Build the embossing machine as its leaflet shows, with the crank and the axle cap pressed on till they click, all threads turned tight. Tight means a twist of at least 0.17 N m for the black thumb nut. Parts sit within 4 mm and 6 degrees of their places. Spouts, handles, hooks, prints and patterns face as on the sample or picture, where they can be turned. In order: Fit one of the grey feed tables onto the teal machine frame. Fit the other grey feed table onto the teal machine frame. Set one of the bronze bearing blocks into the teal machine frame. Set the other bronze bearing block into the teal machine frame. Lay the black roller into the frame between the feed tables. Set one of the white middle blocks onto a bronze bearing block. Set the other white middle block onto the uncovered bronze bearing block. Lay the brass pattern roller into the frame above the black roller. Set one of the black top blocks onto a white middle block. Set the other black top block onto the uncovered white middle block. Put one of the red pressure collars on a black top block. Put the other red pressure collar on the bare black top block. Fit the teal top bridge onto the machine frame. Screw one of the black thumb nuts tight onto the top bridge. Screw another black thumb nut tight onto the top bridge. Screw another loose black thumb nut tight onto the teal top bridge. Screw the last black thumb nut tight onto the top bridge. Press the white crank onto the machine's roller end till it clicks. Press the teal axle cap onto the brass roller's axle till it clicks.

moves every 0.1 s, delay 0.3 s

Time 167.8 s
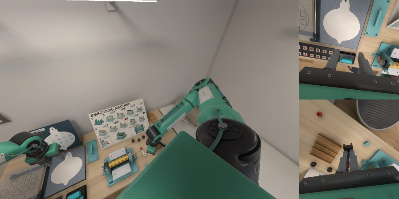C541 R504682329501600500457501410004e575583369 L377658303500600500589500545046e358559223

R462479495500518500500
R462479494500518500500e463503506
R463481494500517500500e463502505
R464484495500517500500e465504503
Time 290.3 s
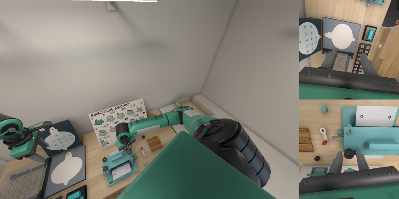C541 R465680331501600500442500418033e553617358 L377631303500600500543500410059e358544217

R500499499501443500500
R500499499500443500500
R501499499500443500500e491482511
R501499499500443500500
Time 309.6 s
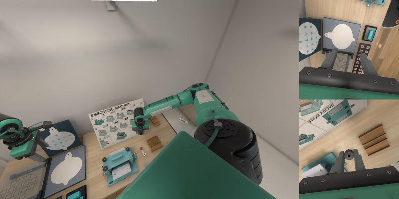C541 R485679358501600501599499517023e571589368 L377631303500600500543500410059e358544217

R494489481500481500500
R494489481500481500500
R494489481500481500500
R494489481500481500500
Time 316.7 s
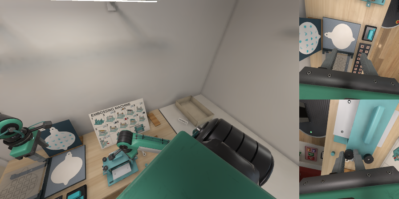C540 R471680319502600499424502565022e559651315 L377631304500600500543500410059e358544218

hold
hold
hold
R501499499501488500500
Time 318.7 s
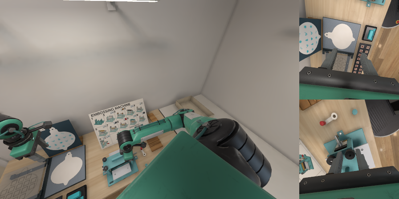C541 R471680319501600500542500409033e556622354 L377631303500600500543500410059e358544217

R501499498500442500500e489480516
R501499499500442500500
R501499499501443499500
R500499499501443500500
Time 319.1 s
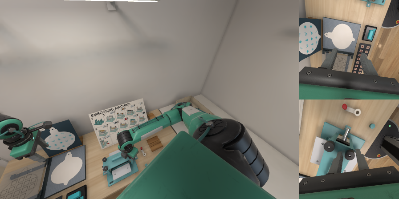C541 R471680319501600500596499471033e552614360 L377631303500600500543500410059e358544217

R500499498500443500500
R501499499500455500500
R501499499500477500500
hold
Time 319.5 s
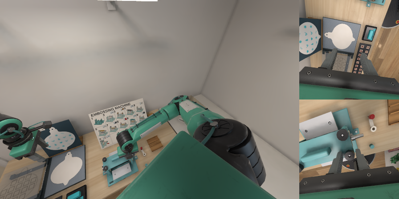C541 R471680319501600500581499559033e548606365 L377630303500600500543500410059e358544217

hold
R500499499500501500467
hold
hold
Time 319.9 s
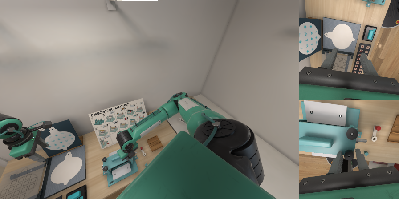C541 R471680319501600500574499567033e547605366 L377630303500600500543500410059e358544217

hold
R500499499500512500500
R500499499500534500500
R500499499500551500500
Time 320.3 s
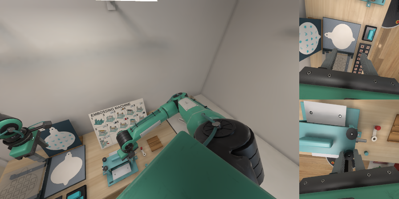C541 R471680319501600500574499567022e547605366 L377630303500600500543500410059e358544217

R500499499500557500500
R500499500500558500500
R500499500500558500500
R499499500500557501500
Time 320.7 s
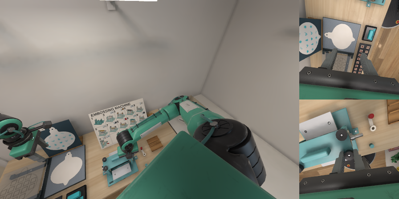C541 R471680319501600500599499511022e550610363 L377630303500600500543500410059e358544217

R499499500500557501500e506515488
R499499500499558501500
R499499500499557501500
R499499501500557501500
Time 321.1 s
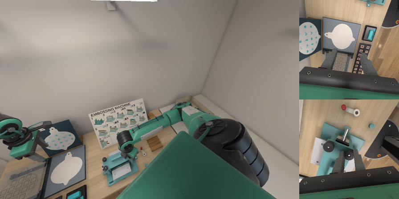C541 R471681319502600500567499426022e554618358 L377631303500600500543500410059e358544217

R499498501500558501500
R499498501500558501500
R499498501500557501500
R499498502500558501500
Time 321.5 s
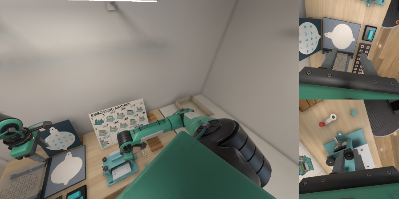C541 R471681319502600500490500401022e557626351 L377631303500600500543500410059e358544218

R499498502500558502500e504519478
R499498502500557502500
R499498503501558502500
R499498503501558502500
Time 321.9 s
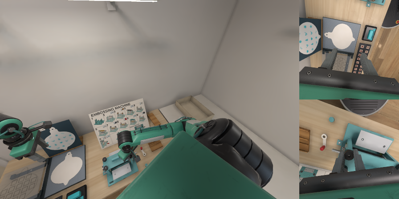C541 R471681319502600500426501433022e559634341 L377631303500600500543500410059e358544218

R499498503501558502500
R499498504501558502500e498520466
R499498504501558502500e496519464
R500498504501545501500e496515470
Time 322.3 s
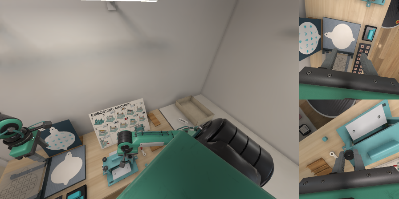C541 R471681319502600499402502520022e560644328 L377630304500600500543500410059e358544218

R500498504501523501500
hold
hold
R500498504502500501511
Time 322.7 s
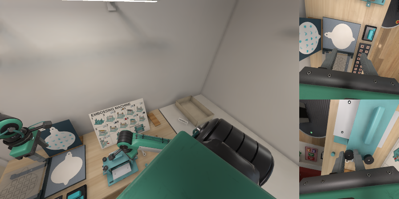C540 R471681319502600499425502566022e559650316 L377631304500600500543500410059e358544218

hold
R501499501500499500500
R501499499500499500500
R501499498500496500500
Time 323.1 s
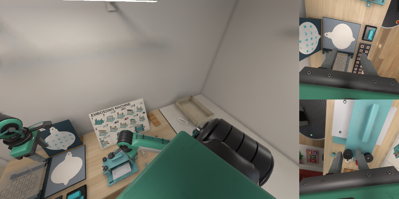C541 R471680319501600500426501567033e559650316 L377631304500600500543500410059e358544218

R501499498501476500500
R500499499501455500500
R500499500500445500500
R501499499500443499500e500477540
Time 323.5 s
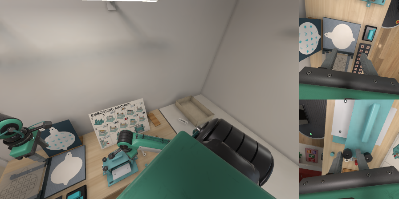C541 R471680319501600500417501555033e560649319 L377631303500600500543500410059e358544218

R501499499500443499500
R501499499500443500500
R500499498499444500500
R500499498500443499500
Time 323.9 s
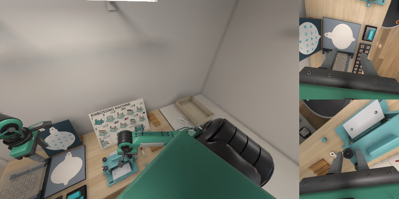C541 R471680319501600501406501467033e560639334 L377631303500600500543500410059e358544217

R500499499500442499500
R501500499500443500500
R501499499500443500500
R501499499500443500500
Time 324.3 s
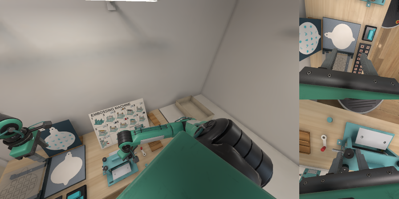C541 R471680319501600500461501408033e559630346 L377631303500600500543500410059e358544217

R500499498500443500500
R501499499500443500500
R501499499500443499500
R501499499501443500500
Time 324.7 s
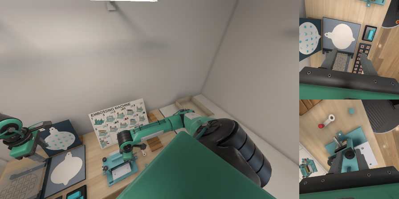C541 R471680319501600500542500409033e556622354 L377631303500600500543500410059e358544217

R501499499500443500500
R501499499500442500500e489479515
R500499499500442500500
R500499499500443500500
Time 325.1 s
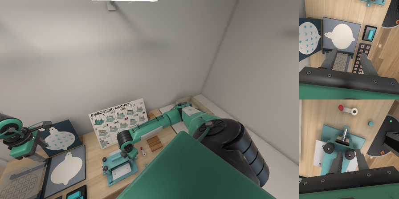C541 R471680319501600500592499460033e553615360 L377631303500600500543500410059e358544217

R501500498500443500500
R501499498501447500500
R501499499501466500500
R501499499500487500500
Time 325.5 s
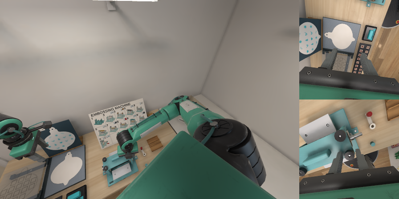C541 R471680319501600500591499542033e549607365 L377631303500600500543500410059e358544217

hold
R500499499500500500467
R500499499500501500500
hold
